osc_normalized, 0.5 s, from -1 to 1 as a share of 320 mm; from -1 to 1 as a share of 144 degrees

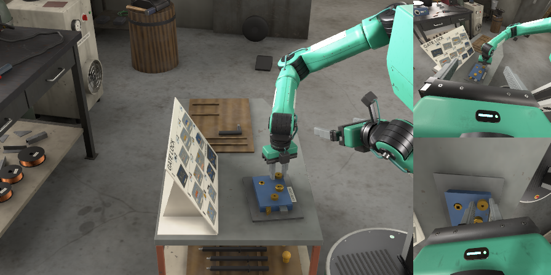R 539 -34 55, -1 0 -100, -98 -18 1, 34. L 498 285 449, 25 -89 -37, -97 -26 -4, 110. Base. Camera 996 1310 1152, -13 -82 -56, -99 16 -1

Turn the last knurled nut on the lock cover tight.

[0.002, 0.002, 0.001, 0.002, -0.001, 0.357, 0.39, 0.000, 0.000, 0.000, 0.000, 0.000, 0.000, -1.00, 0.000, 0.000, 0.000]
